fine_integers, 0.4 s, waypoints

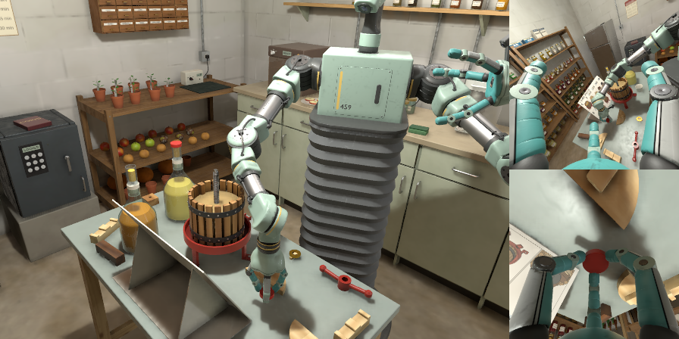R 582 -166 59, 1 0 -100, 24 97 0, 34, tips 0 -23 146, 23 14 146, -21 12 145. L 446 178 637, 4 -100 -7, -99 -5 10, 142, tips 0 82 147, 71 -41 147, -71 -41 147. Base. Camera 1333 27 806, -86 -27 -43, -30 95 2
58179,-16570,5859,3845,31098,-62,3370,0,-2294,14557,2301,1416,14569,-2133,1224,14534,44571,17820,63703,13372,-11619,11377,14210,0,8201,14657,7110,-4104,14653,-7109,-4104,14653,0,0,0

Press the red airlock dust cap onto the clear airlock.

58116,-24200,20190,4218,28949,-771,1909,0,123,13285,-857,-463,12549,821,-438,12578,44547,17773,63707,13397,-11630,11361,14210,0,8202,14656,7111,-4105,14652,-7110,-4105,14652,3,9,0
